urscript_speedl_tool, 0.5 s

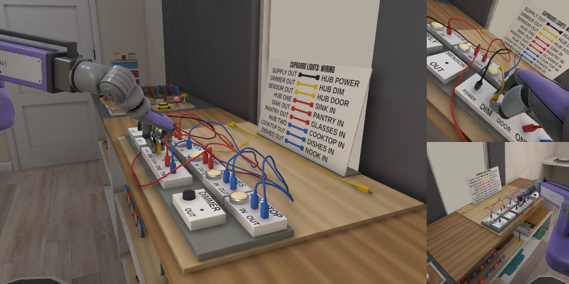R -159 301 904, -9 98 15, 84 0 54, 0, tips 16 38 123, 18 62 122, 7 33 70, -8 29 64, -18 30 56. Base. Camera 1212, 0 30 95, 100 1 0

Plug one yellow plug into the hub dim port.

speedl(in_tool([0.001, 0.001, -0.002, 0.00, 0.00, 0.00]), a=5)
rq_move(224)
set_thumb([0.000, -0.024, -0.001])
set_index([-0.004, 0.016, 0.001])
set_middle([0.000, 0.004, 0.021])
set_ring([-0.002, 0.000, 0.014])
set_little([-0.002, 0.000, 0.015])
set_base([0.000, 0.000, 0.000])
